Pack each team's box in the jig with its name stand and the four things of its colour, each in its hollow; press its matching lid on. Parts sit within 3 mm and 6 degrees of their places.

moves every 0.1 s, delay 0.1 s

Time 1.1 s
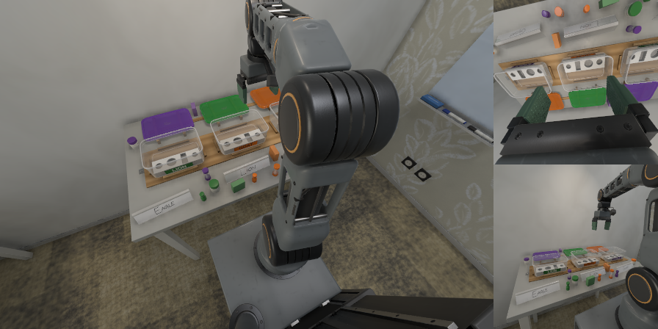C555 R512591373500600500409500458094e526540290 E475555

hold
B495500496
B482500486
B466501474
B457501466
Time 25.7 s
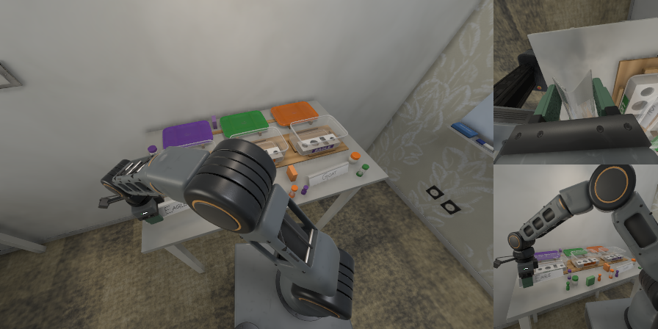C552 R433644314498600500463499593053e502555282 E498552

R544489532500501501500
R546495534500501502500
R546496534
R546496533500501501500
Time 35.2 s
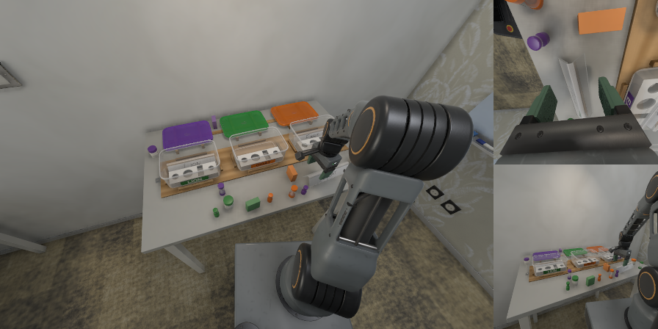C552 R573652357500600500463500593070e553547295 E498552

R500528499
R500530499
R500526499
R500520500
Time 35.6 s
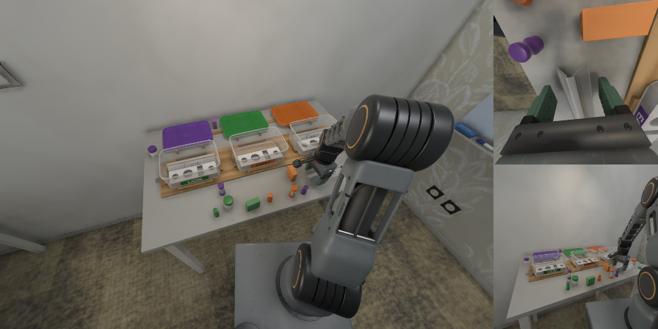C552 R573664356500600500463500593070e555551301 E498552

R500513500
R500509500
R500505500
hold
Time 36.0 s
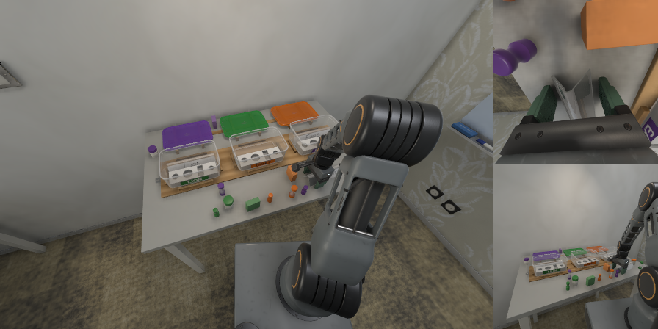C552 R573667356500600500463500593070e556553304 E498552

R500502500500500500480
hold
hold
hold
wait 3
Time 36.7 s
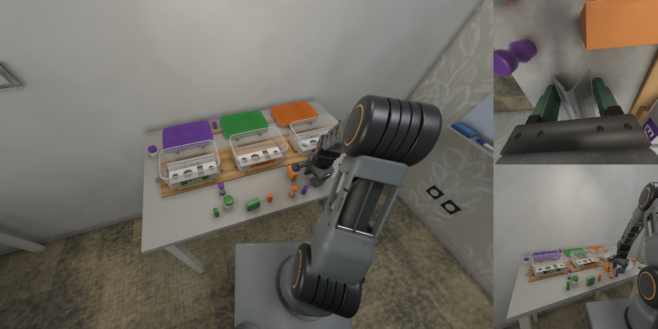C552 R573667356500600500463500593054e556553304 E498552

R500502500500500500494
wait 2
R499489500
R498474501
R492459504500500501500
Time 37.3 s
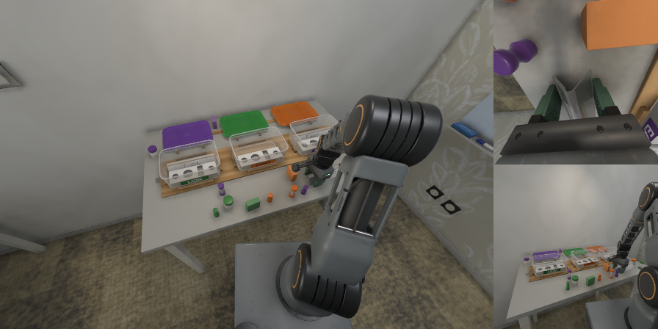C552 R572665356500600500463500593053e555551300 E498552

R484453508
R472456513500501502500
R463463516500501503500
R456473520500501504500
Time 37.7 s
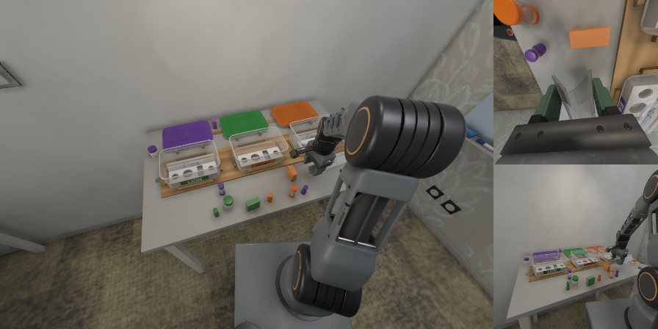C552 R564647360498600500464499593053e549546293 E498552

R453479522500501505500
R452482522500502505500
R451483522500502505500
R451483523500502504500
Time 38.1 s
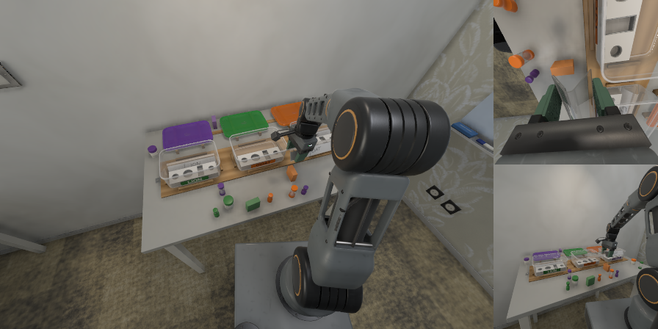C552 R545638369492600500466497594053e544547295 E498552

R451483523501501504500
R451483522501501505500
R451483522500502505500
R452483523500502504500
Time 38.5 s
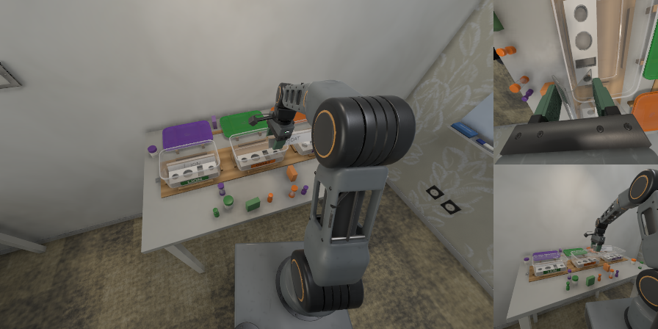C552 R524630378486599501468495595053e539550300 E498552

R452486523501502504500
R453497522501502505500
R456512520501501505500
R469531514
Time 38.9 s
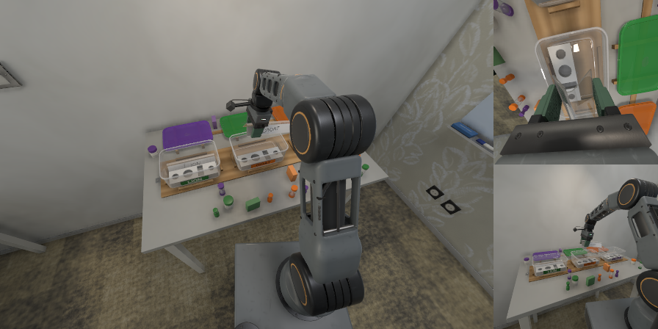C552 R504627388480598501471493595053e532556309 E498552

R483544508
R494543503500501501500
R499534501
R501518499
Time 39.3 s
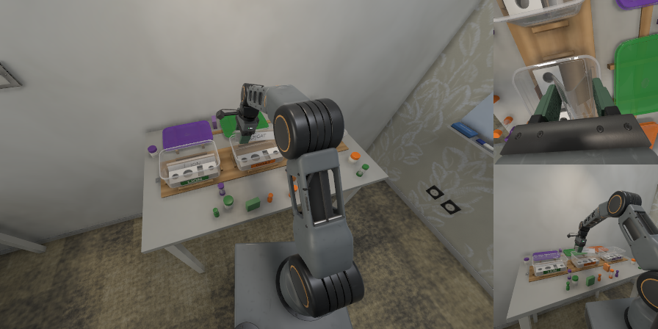C552 R498643390478598501472492596053e529561314 E498552

hold
R501500500
hold
R501501500
R500508500
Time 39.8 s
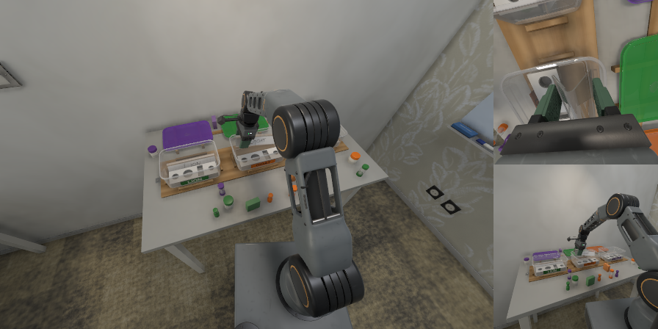C552 R498646390478598502472492596053e529562315 E498552

R500516500
R500519500
R500516500
R500514500
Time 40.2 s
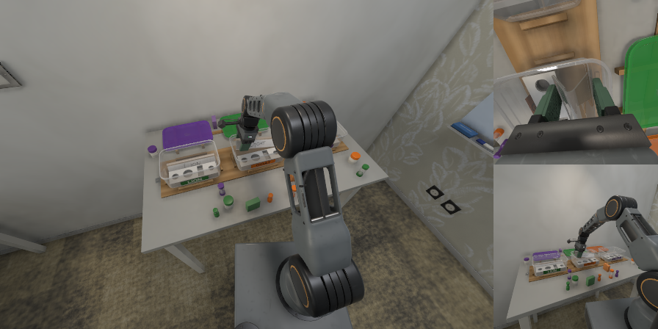C552 R498652390478598501472492596053e528564317 E498552

R500512500
hold
R501502500500500500510
R500500500500500500504
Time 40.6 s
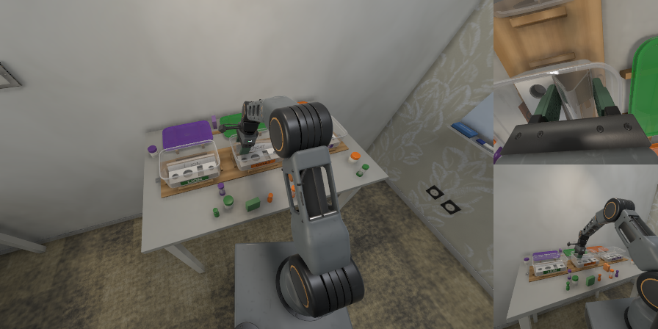C552 R498656390478598502472492596053e528565318 E498552

hold
R500500500
hold
hold
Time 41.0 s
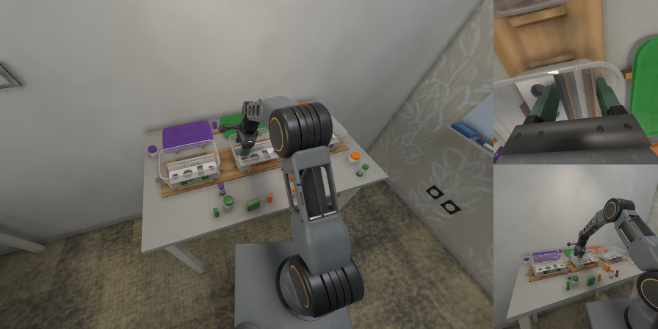C552 R498656390478598502472492596057e528565318 E498552

hold
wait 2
R501501501500500497466
R502501502500500493500
R503502502499499490500
